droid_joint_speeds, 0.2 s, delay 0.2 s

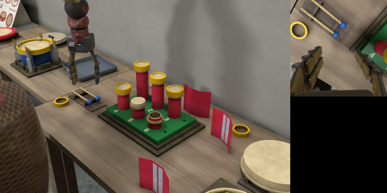R joints -27 10 47 97 -1 26 -21, 454 216 151, 0 -1 -100, 75 -66 1, 75. Torso joints 406. Base. Camera 12 -890 732, 47 73 -50, 83 -55 -2

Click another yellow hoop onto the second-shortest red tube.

[-0.41, 0.24, 0.05, -0.16, 0.04, -0.10, 0.44, 0.44, 0.000, 0.000, 0.000, 0.00]
